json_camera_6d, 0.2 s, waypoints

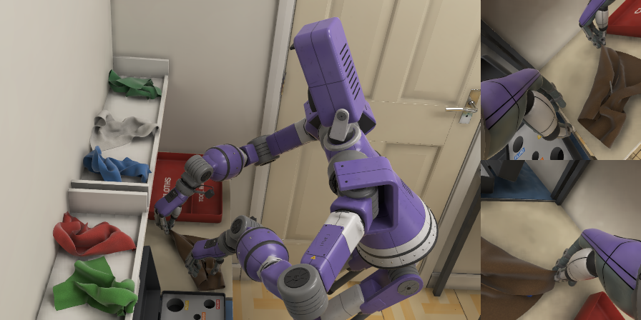R -228 217 1798, -10 80 59, -86 24 -46, 0, tips 14 45 125, 22 56 127, 4 49 125, -12 47 122. L -99 310 1605, -10 80 59, 97 22 -14, 30, tips 15 -24 124, 21 -69 126, 4 -69 125, -12 -69 122. Base. Camera 1305, 9 -80 -59
{"right": {"position": [-0.228, 0.217, 1.798], "rotation": [0.508, 0.552, -0.662, -0.856, 0.238, -0.459], "gripper": 0.000, "thumb": [0.014, 0.045, 0.125], "index": [0.022, 0.056, 0.127], "middle": [0.004, 0.049, 0.125], "ring": [-0.012, 0.047, 0.122]}, "left": {"position": [-0.099, 0.310, 1.605], "rotation": [0.236, -0.558, 0.796, 0.967, 0.216, -0.135], "gripper": 0.030, "thumb": [0.015, -0.024, 0.124], "index": [0.021, -0.069, 0.126], "middle": [0.004, -0.069, 0.125], "ring": [-0.012, -0.069, 0.122]}, "base": [0.000, 0.000, 0.000]}

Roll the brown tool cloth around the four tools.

{"right": {"position": [-0.227, 0.211, 1.792], "rotation": [0.501, 0.554, -0.665, -0.860, 0.233, -0.453], "gripper": 0.000, "thumb": [0.017, 0.066, 0.117], "index": [0.020, 0.040, 0.121], "middle": [0.004, 0.046, 0.123], "ring": [-0.012, 0.048, 0.122]}, "left": {"position": [-0.099, 0.310, 1.605], "rotation": [0.237, -0.558, 0.795, 0.967, 0.216, -0.137], "gripper": 0.030, "thumb": [0.015, -0.024, 0.124], "index": [0.021, -0.069, 0.125], "middle": [0.004, -0.069, 0.125], "ring": [-0.012, -0.069, 0.122]}, "base": [0.000, 0.000, 0.000]}
